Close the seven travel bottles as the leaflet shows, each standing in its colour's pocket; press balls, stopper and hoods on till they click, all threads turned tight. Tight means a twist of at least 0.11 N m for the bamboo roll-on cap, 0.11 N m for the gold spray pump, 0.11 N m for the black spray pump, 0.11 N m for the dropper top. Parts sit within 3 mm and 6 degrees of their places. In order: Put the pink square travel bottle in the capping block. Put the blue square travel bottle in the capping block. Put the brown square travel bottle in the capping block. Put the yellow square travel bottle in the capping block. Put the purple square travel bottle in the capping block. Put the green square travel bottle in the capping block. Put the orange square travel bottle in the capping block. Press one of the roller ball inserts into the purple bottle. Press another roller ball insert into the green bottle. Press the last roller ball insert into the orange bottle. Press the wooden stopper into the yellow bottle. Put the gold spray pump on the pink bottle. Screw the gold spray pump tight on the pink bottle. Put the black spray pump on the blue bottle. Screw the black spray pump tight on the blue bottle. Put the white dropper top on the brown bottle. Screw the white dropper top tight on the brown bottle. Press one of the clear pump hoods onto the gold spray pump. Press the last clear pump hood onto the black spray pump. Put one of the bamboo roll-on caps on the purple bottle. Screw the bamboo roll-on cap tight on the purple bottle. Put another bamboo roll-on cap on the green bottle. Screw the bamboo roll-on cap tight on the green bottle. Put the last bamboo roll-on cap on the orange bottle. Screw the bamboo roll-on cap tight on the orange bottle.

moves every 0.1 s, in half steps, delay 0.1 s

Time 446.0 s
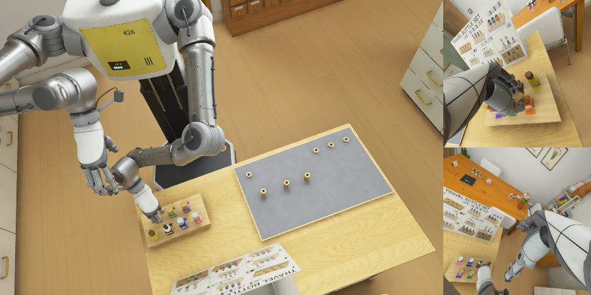C559 R402678338500600500506500400104t509490633i525612635m507613635r489613631e313630362 L392790344500600501438499578020t515469635i526432636m507434636r489457571e455702372

L500498500499514499500t502485496i499508498m500502498r500500497e503488494
L500498500499542499500t502484496i499508498m499503498
L500498500500574500500t501487497r500500497e540456484
L501498501501598501500t501487497i498510497m500504498r500500497e556444483
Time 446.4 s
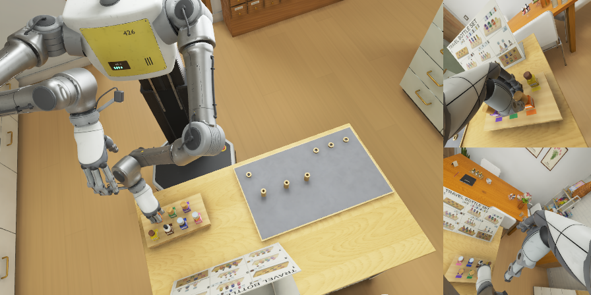C559 R402678338500600500506500400104t509490633i525612635m507613635r489613631e313630362 L392791344501600501448500586016t516467634i526432636m507435635r489457569e457700371

L503500503501610501500t501486496i498511497m500505498r500500497e563436485
L503500503500616503500t501484495i498512496r500500497e564438489
L500498503500618503500t501483495r500499497
L500498503501618501500t501483495r500499497e554456499
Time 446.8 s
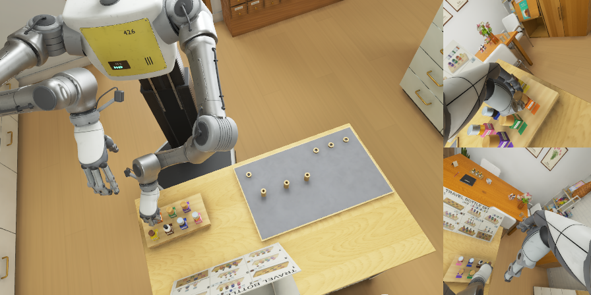C559 R402678338500600500506500400104t509490633i525612635m507613635r489613631e313630362 L392791344502600500520500598015t516466634i526433636m507436634r489457565e467688368

L500498503501618501500t501483495r500499497
L501500504503620503500t501483495
L503500503504618502500t501483495r500499498
L504500502503618500500t501483495i498512496
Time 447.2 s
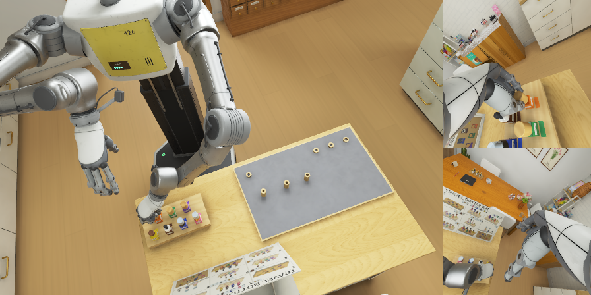C559 R402678338500600500505500400104t509490633i525612635m507613635r489613631e313630362 L391791344501600498586500551015t516466634i526433636m506437634r489455562e476681368

L503500503503618500500t501483494r500498499
L503500503503618500500t501483495
L500500503503610500500t500491497i498507498m500502499r499500500
L500500503503594500500t500499500i500501500m500501500r500501500
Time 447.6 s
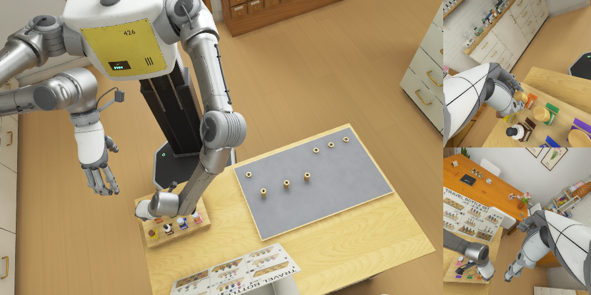C559 R402678338500600500505500400104t509490633i525612635m507613635r489613631e313630362 L392791344500600498595499470015t516466634i527433636m506437634r489453560e470684368

L500500503501556499500t500501500i500499500m500499500
L500500503501494499500
L501500501500438500500t500501500i500499500m500498500
L503498503500404500500i500499500
